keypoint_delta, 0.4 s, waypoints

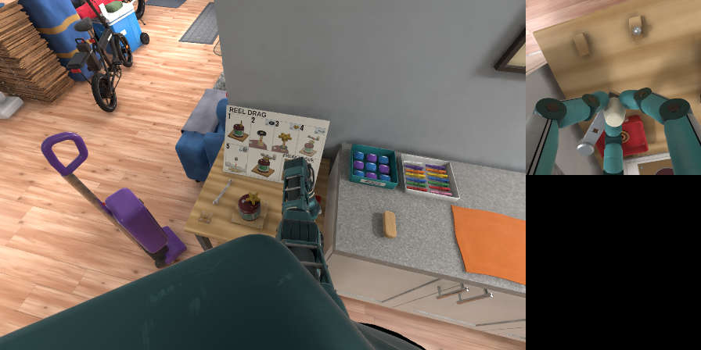R 137 804 376, 0 100 0, -52 0 86, 14, tips 0 -14 152, 14 8 152, -14 8 152. Base. Head 66 54. Camera 898, 0 81 59, 100 0 0

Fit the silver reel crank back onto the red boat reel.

R487462518502499520502499482t500513493i484491491m516491491
